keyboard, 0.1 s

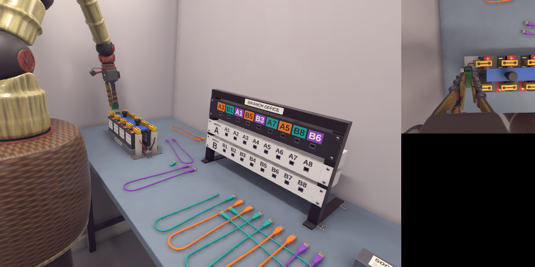R -442 285 1202, 9 99 8, 65 0 -76, 13. Base. Camera 440, 3 33 94, 100 -9 0

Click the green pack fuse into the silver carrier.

> f3 x12
